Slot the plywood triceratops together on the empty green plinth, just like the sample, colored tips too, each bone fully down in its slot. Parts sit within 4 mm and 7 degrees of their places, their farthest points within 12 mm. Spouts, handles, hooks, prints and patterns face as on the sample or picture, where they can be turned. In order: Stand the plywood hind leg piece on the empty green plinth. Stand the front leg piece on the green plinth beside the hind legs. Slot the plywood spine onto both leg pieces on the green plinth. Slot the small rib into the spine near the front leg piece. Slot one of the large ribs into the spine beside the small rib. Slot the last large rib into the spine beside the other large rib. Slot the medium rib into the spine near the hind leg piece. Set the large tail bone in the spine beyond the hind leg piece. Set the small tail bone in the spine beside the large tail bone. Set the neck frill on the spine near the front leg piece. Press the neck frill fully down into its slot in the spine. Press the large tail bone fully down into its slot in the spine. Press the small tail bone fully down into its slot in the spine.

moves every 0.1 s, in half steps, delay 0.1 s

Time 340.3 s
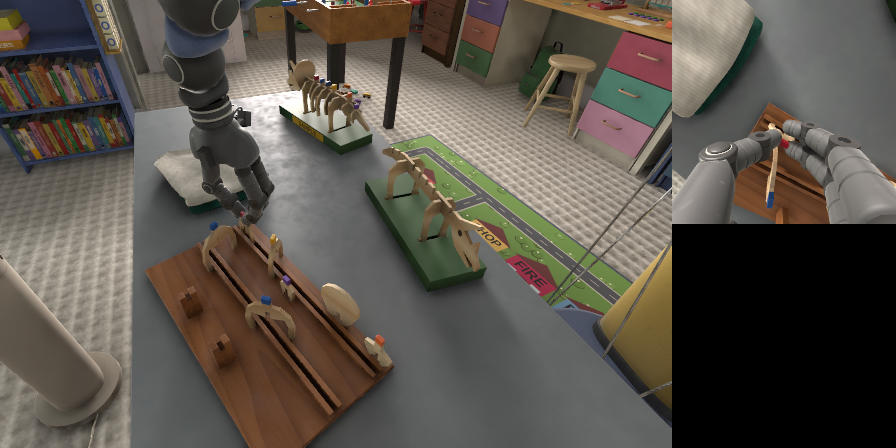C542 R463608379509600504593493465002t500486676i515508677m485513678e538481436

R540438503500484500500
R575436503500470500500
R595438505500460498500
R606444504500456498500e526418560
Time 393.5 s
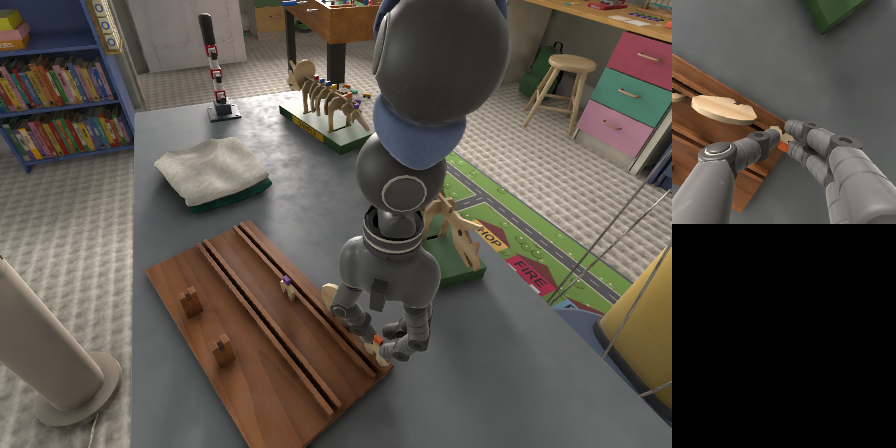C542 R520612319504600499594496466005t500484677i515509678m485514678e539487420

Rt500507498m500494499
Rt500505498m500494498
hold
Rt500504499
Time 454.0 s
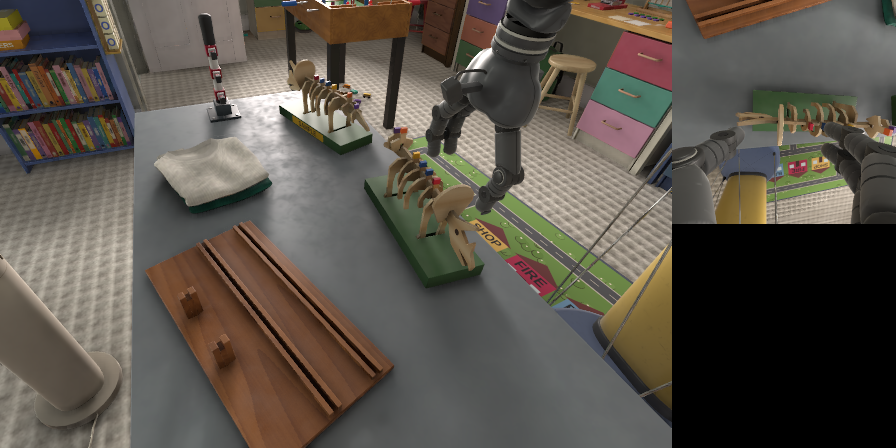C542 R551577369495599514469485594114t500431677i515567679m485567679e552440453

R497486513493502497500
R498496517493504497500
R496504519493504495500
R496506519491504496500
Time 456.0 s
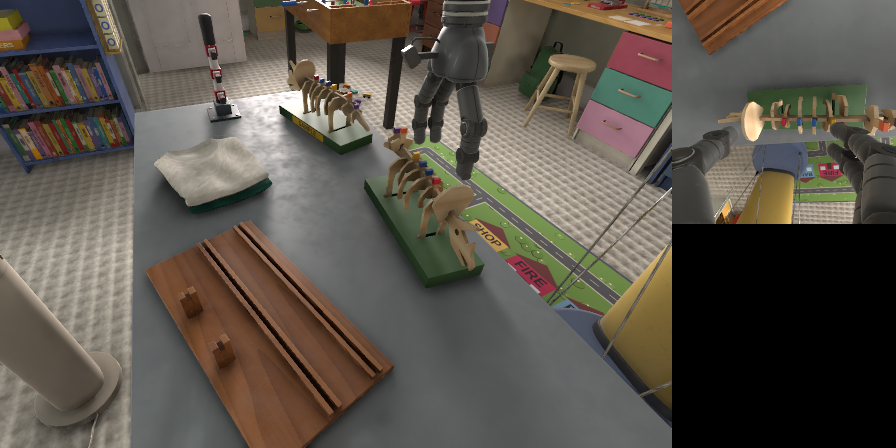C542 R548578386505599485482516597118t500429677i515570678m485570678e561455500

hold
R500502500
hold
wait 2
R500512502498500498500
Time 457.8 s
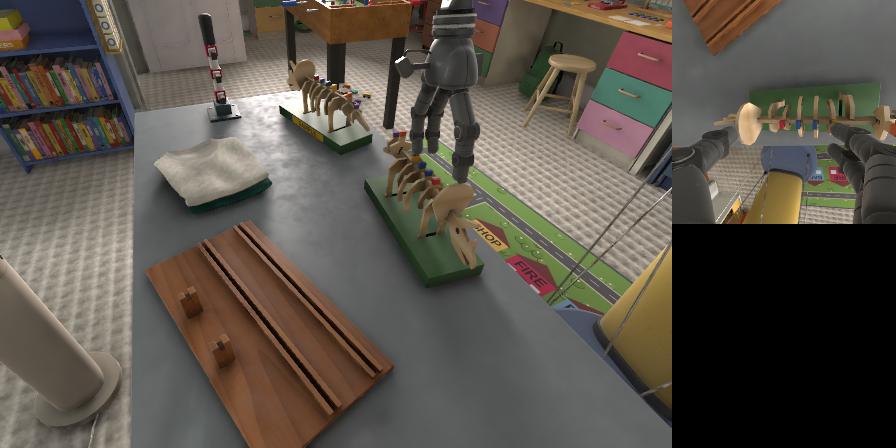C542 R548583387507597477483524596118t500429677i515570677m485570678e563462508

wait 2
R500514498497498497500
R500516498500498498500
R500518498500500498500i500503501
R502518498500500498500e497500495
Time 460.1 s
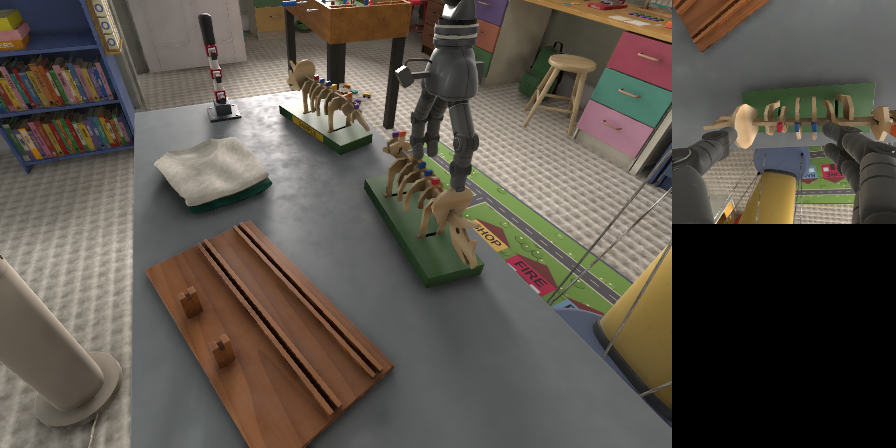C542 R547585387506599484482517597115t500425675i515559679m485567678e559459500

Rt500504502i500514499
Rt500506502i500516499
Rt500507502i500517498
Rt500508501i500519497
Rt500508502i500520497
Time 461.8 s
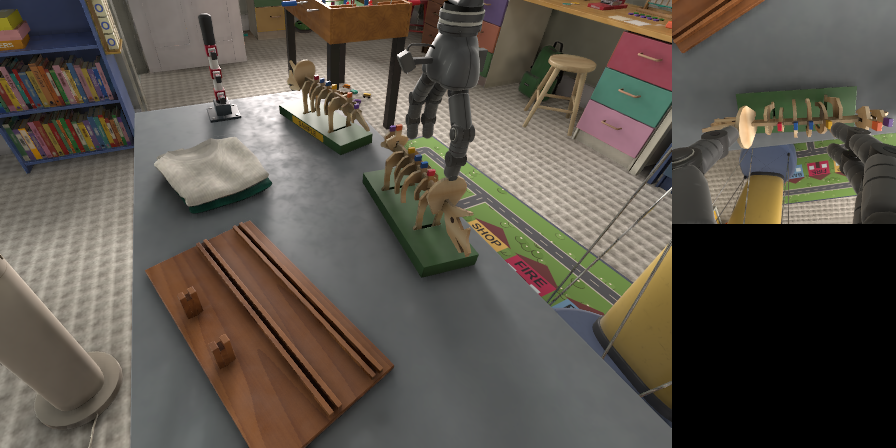C542 R545582394500600499481501598120t500428677i515571678m485570678e559451493

R489510533522498507500
R491512531520498506500
R495514524515500503500t500509502
Rt500512503
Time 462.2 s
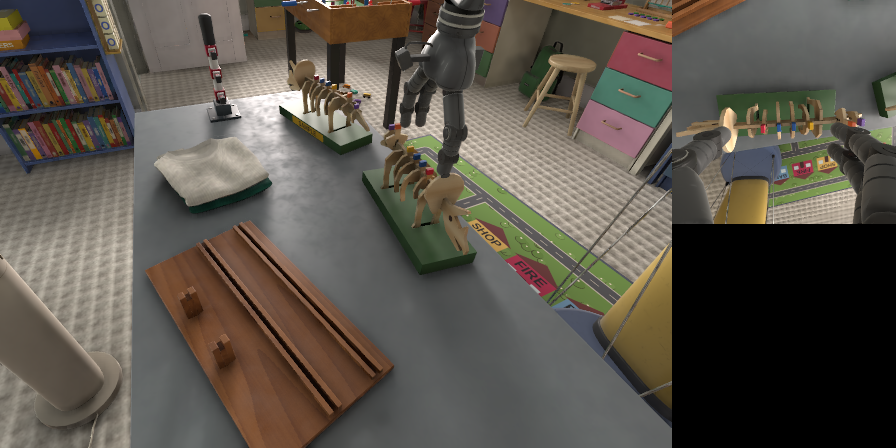C542 R543581399496600508480491598128t500420674i515571678m485570678e559448489

Rt500514503
R499518504511500502500t500515503
Rt500516503
R499518506t500517504
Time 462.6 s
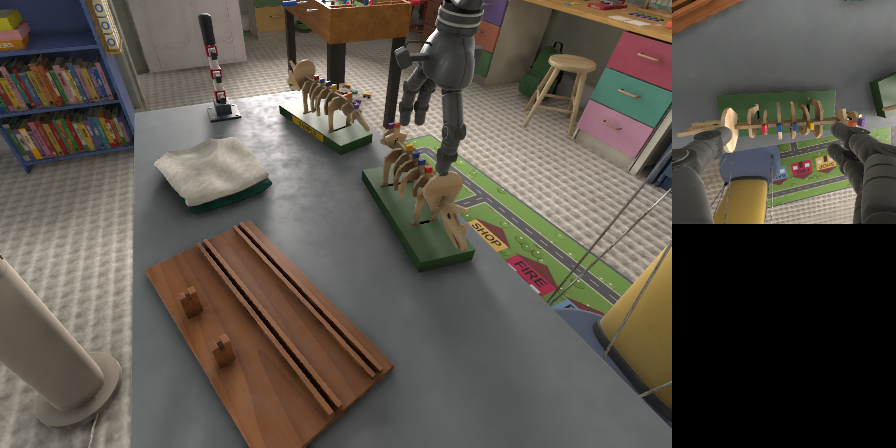C542 R543581399496600508480491597126t500422675i515571678m485570678e558448489

Rt500518504
Rt500517503
Rt500515503
Rt500514502
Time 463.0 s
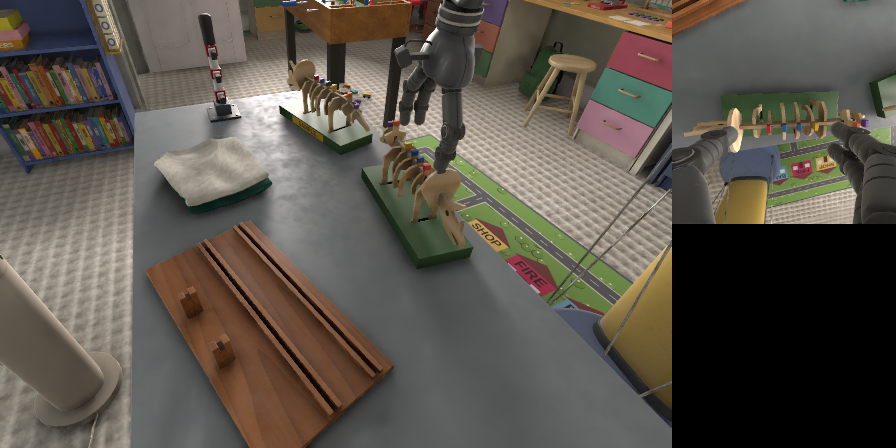C542 R543581399496600508480492598118t500430677i515571678m485570678e559448489

Rt500512502
hold
R501518504t500510502
R502514502t500510501
R502510500t500509501
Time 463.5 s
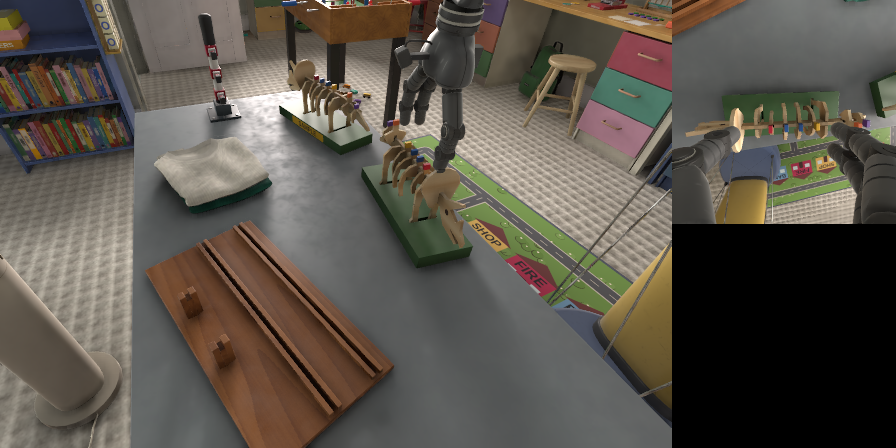C542 R543581399496600508480491598116t500431677i515571678m485570678e559447489

R502508500t500508501
R502508498t500507501
R503510495t500505501
R503510495
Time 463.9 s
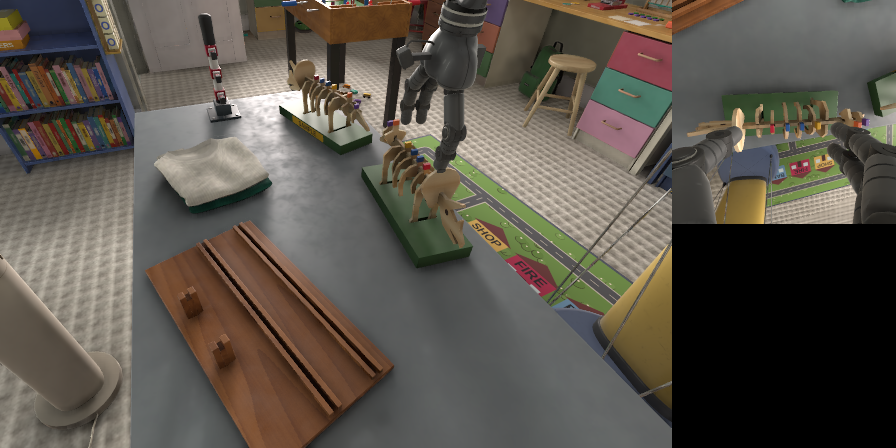C542 R544580398496599510480489597113t500435678i515571678m485570678e558447486

R503510495t500501501
R503510497t500499500
Rt500496500
Rt500494499
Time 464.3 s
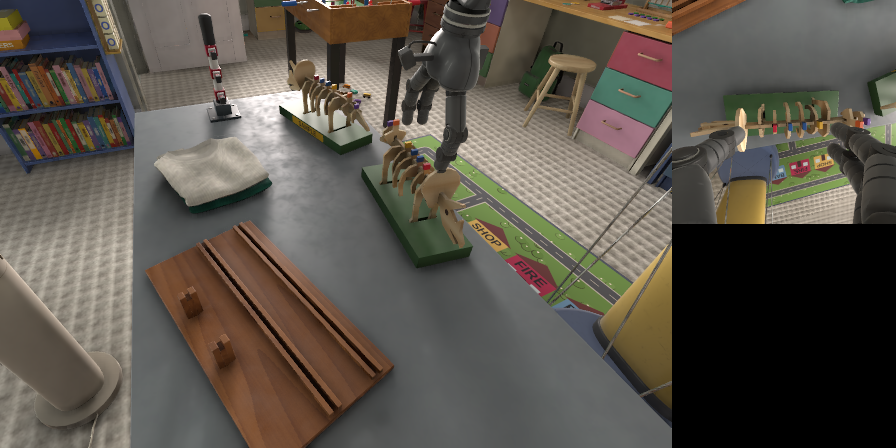C542 R544580397496599511480488597111t500437678i515571678m485570678e557446484

Rt500492499
Rt500491499
Rt500491499
Rt500493499
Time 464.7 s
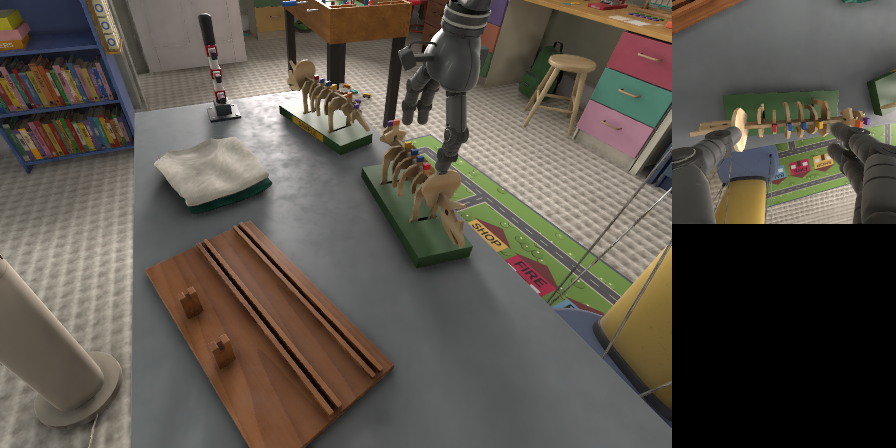C542 R544580397496599511480488597117t500431677i515571678m485570678e557446484

Rt500493499
hold
hold
R502504500t500495500
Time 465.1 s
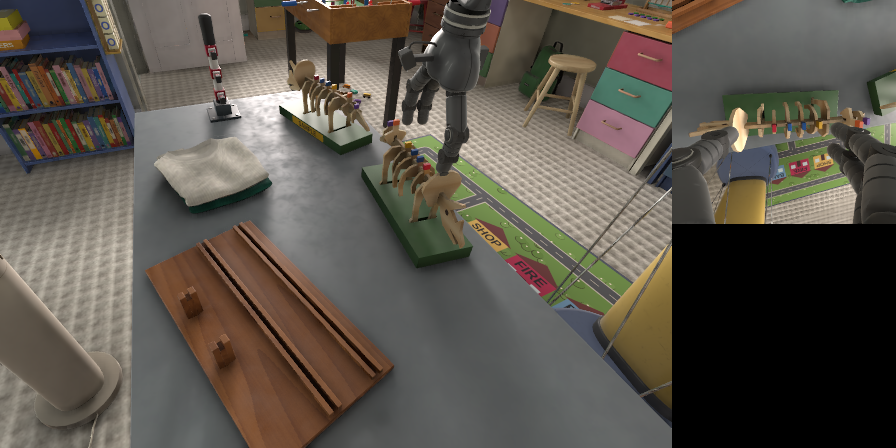C542 R544580397496599511480488597119t500429676i515571678m485570678e557446484

R502500500
R502498500
R500494500e502486491
R500492500e505484495
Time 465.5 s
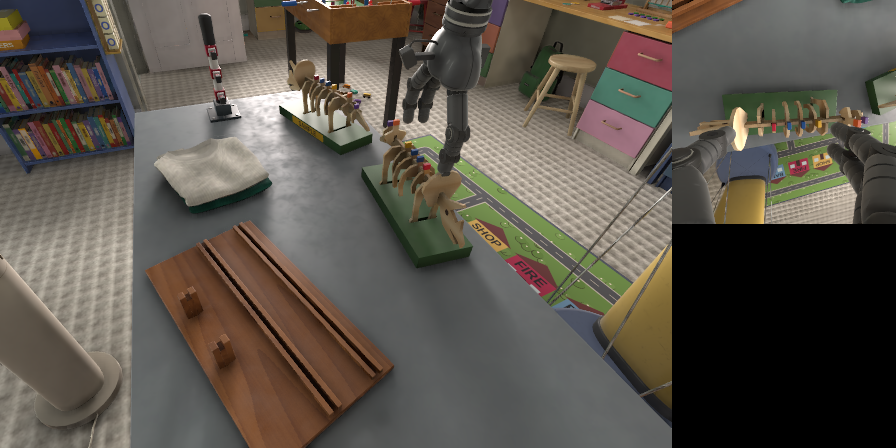C542 R544579397496599512480487597124t500424676i515571678m485570678e557445483

R500492498500500500500t500503500
R500496500t500504500
hold
R498502511
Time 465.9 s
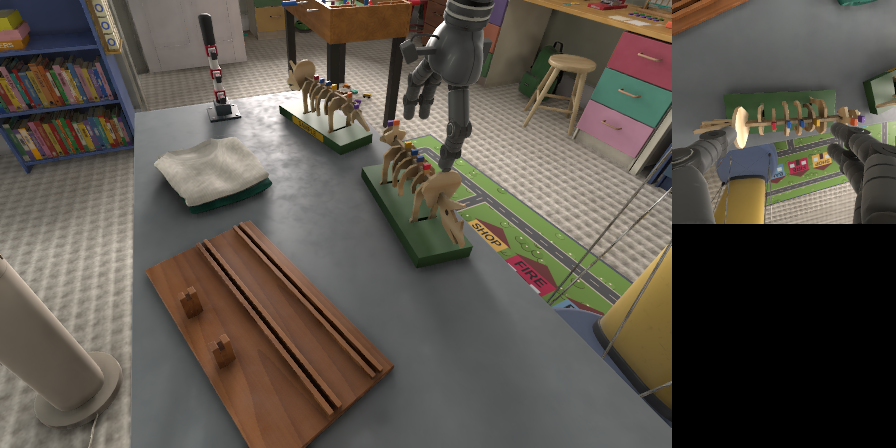C542 R544577397496599513480487597120t500427676i515571678m485570678e558444483

R499502521498500498500
R498502529
R498506529498502498500
R499514521496502499500
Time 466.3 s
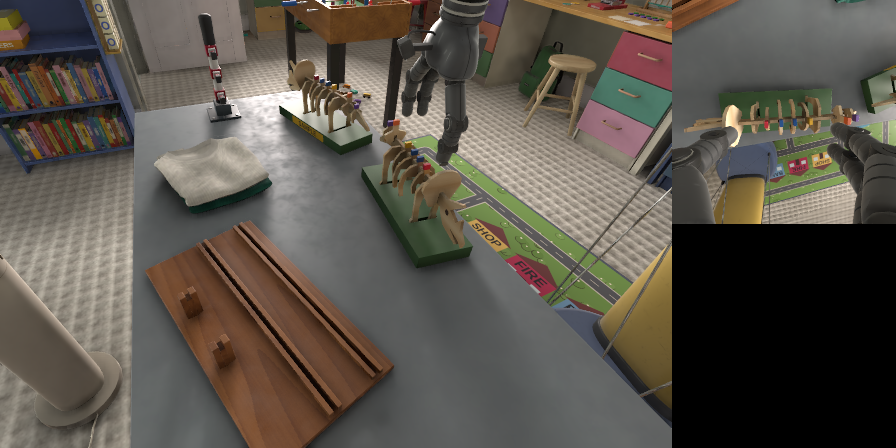C542 R544578402497599511481488597120t500428676i515571678m485570678e560445489

R499522515
R500530510496500499500
R501532504
R500530500498500498500
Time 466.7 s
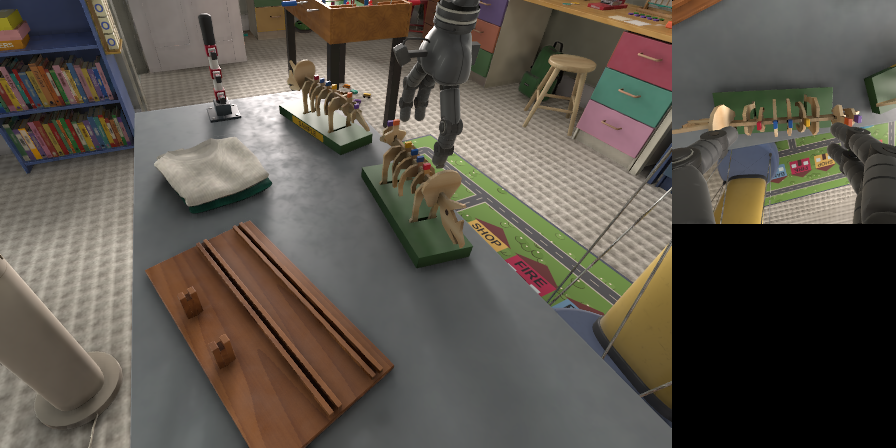C542 R544583404498600508481491598120t500428676i515571678m485570678e560449493

R501524494498500498500e494510499
R504516491e495504495
R506506488e496498491
R506502482e495496487
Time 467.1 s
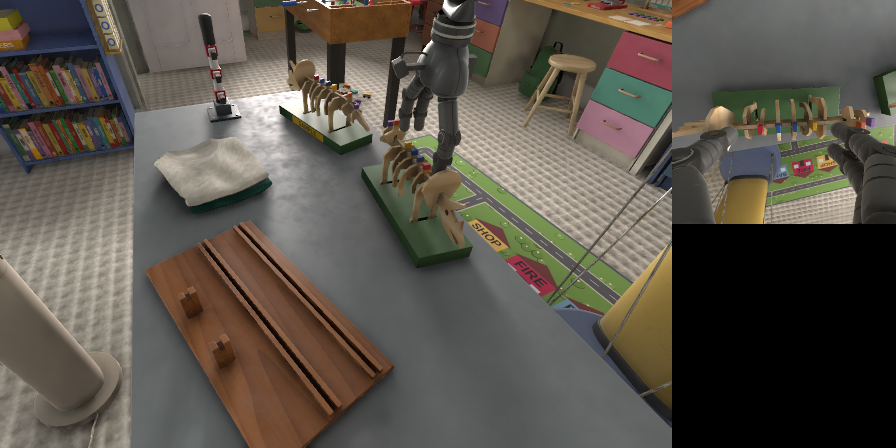C542 R544586402498600507481492598120t500428676i515571678m485570678e559451492

R507502478e492498481
R508502473t500499500e491496478
R508502473e490494476
R506502474t500497500e491496478
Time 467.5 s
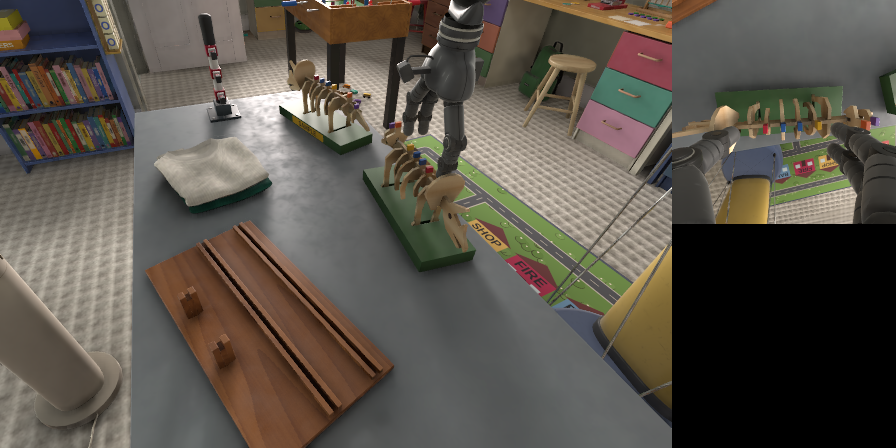C542 R546586398498600507481493598118t500430677i515571678m485570678e557450488

R507502476e491498478
R509502475e493496477
R509502475t500497500e493496477
R509502475e493496477
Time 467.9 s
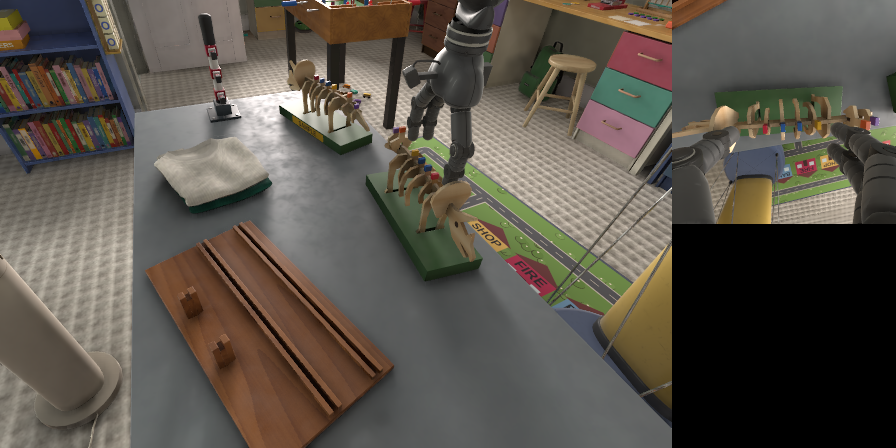C542 R547586393498600507481492598118t500429677i515571678m485570678e555450483

R507502476t500496499
hold
hold
R498502509
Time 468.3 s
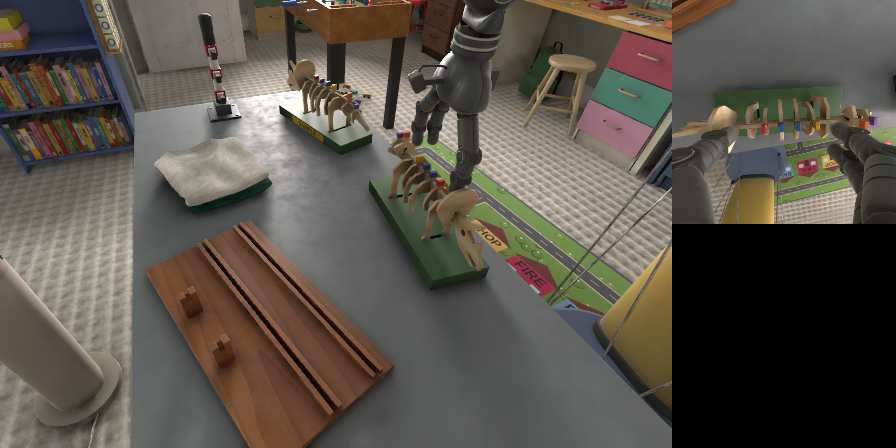C542 R548586389498600508481492598121t500427677i515571678m485570678e554450479

R495500513
R497500513t500501500
hold
Rt500502501
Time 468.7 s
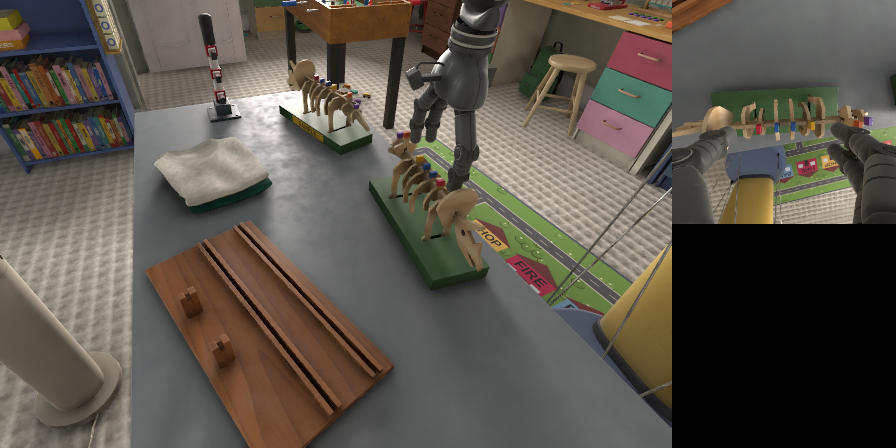C542 R548585391498600507481493598120t500427677i515571678m485570678e555450482

hold
Rt500501500
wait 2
R500496500502500502500
R498488502505500503500
R499484504507500503500
R498486511506500501500
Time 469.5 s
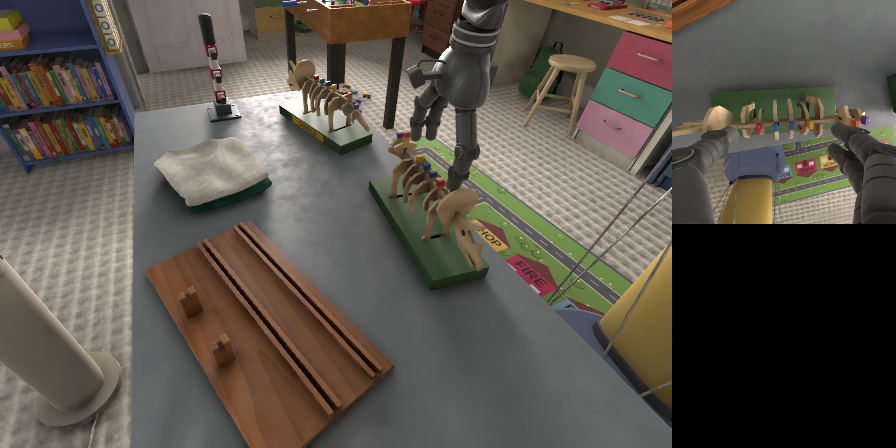C542 R547584392497600509481490598120t500428676i515571678m485570678e555448480

R495494515506500501500
R493500522
R492504527
R492504527
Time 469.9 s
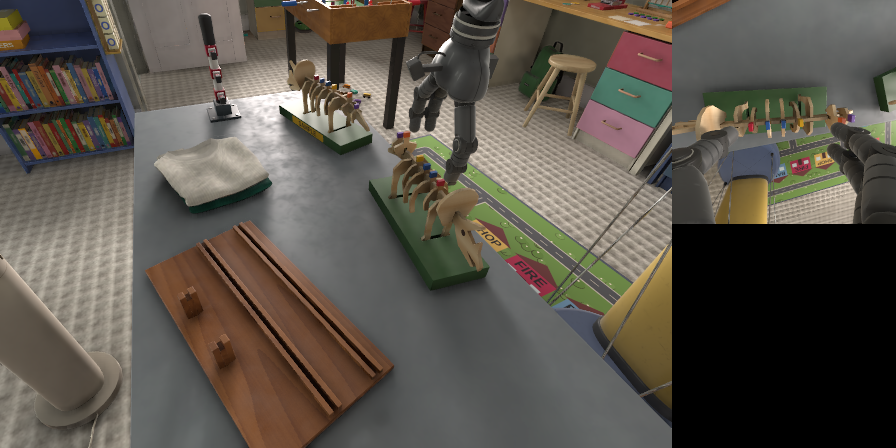C542 R546582395497599513481487597120t500428676i515571678m485570678e556447481

R495508522e507496513
R495510515e503498505
R497508507
R498506502
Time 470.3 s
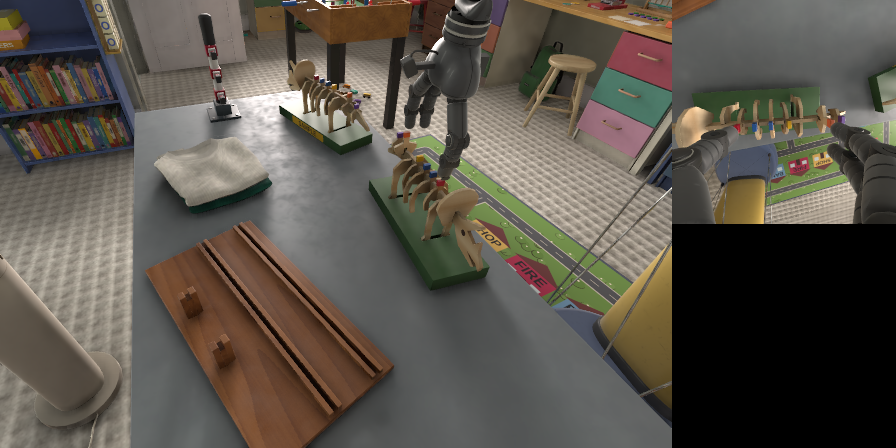C542 R545583399497599513481487597120t500428676i515571678m485570678e556447484

hold
hold
hold
R500508500502500502500t500502500i500499500m500499500
R500514500505500503500t500508501i500494501m500495501
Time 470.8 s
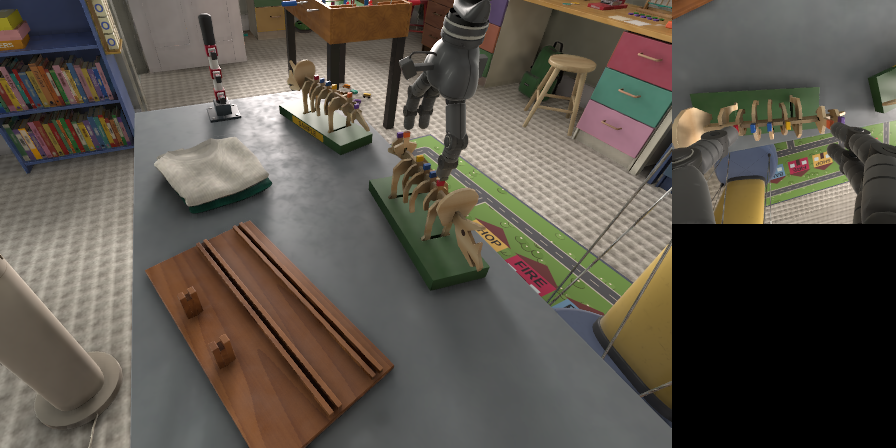C542 R545584399496599513481486597119t500429676i515570678m485570678e556447483

R500518500504500501500t500503501i500498500m500498500
R500516502504500499500t500509501i500493501m500493501
R501516504500500498500t500513501i500490501m500490501
R501518506498500498500t500496499i500501499m500502499
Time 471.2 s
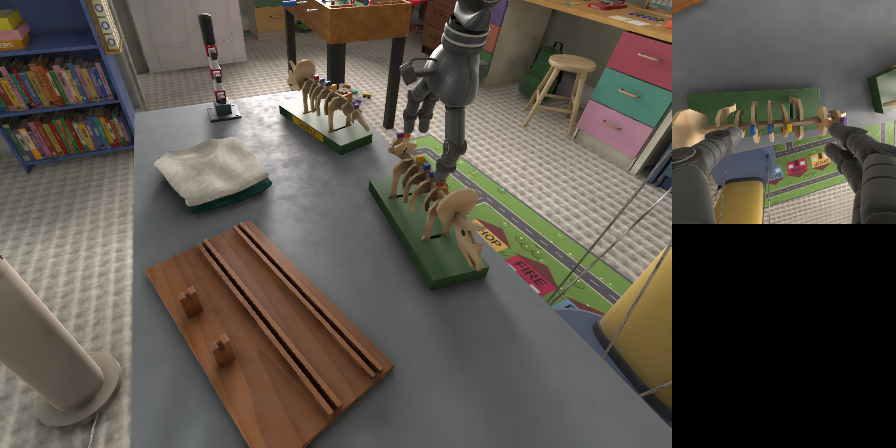C542 R545585399496599514481486597106t500435677i515565679m485563679e555448482

R500518508498500498500i500505499
R499520506498500498500t500492499i500506499
Rt500494500i500504500
hold
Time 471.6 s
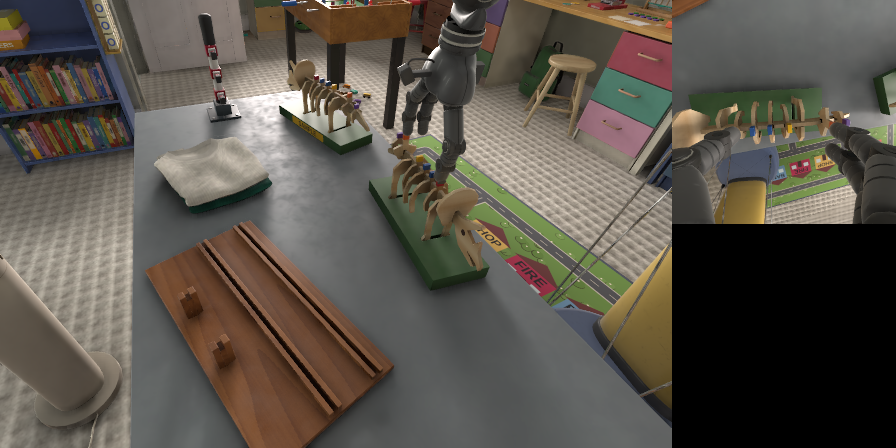C542 R545586399497599510481489598116t500431676i515570678m485568678e556450486

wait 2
Ri500499500
R502514502504500499500
Rt500495500i500498500
Ri500498501
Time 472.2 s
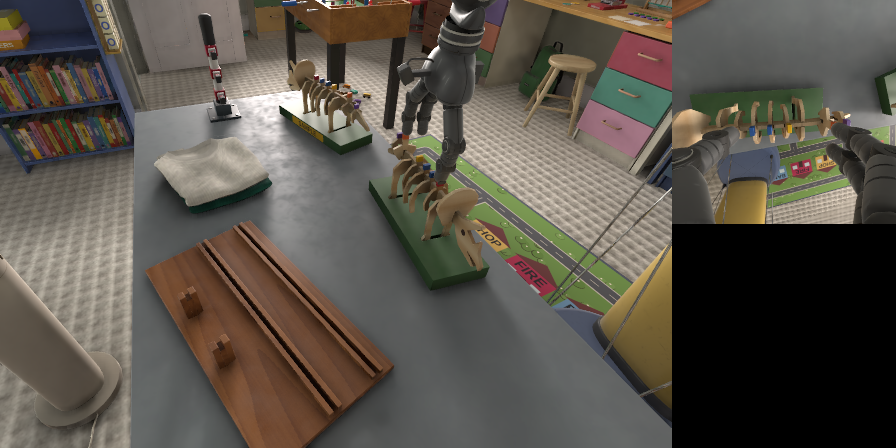C542 R545586399497599510481490598117t500430676i515571677m485568678e556450486

Rt500496501
R502514502502500498500i500497501
R502516502500500498500
R502518502500500498500
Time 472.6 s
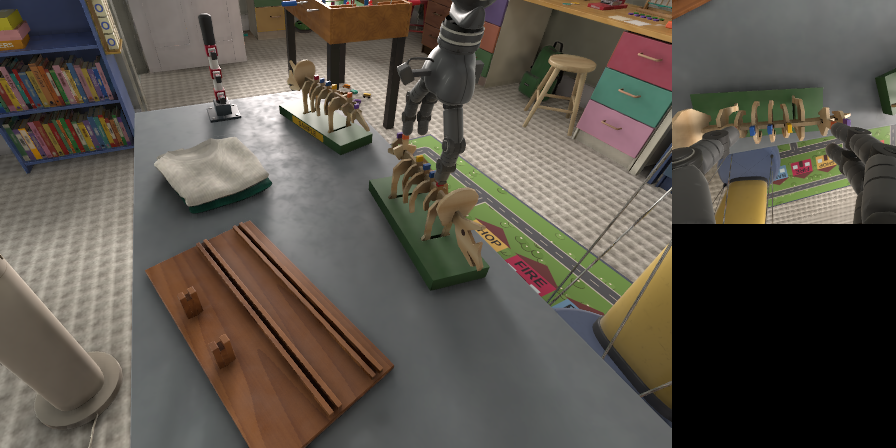C542 R545586399497600509481491598118t500429677i515571678m485568678e557451488

R502518502497500497500i500496501
R502518502497500497500
R503518503498500498500
R502518502500500498500t500497499
